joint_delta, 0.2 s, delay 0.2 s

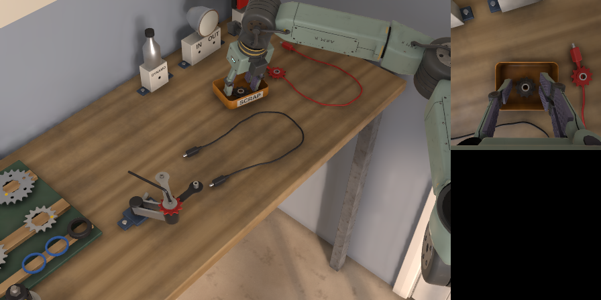R joints 79 103 -87 85 -90 82 45, 748 -371 30, 24 -19 -95, -60 -80 0, 52. Torso joints 548. Camera 361 633 940, 27 -63 -72, -92 -39 0

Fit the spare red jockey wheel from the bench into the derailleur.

R499507506494506506496508
